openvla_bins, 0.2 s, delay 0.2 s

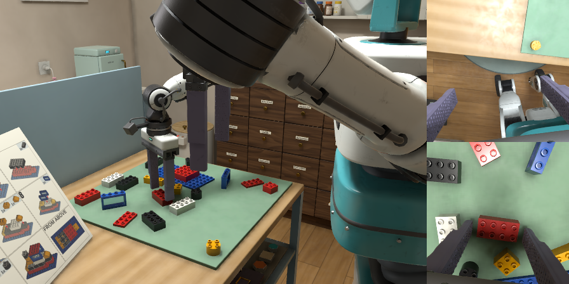R -142 132 1058, 0 95 33, -57 -27 78, 77. L -3 7 617, 0 94 33, 26 -32 91, 128. Base. Camera 1354, 0 -94 -33

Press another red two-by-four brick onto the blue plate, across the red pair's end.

128 129 129 128 128 128 154 128 128 128 128 128 128 255 128 128 128
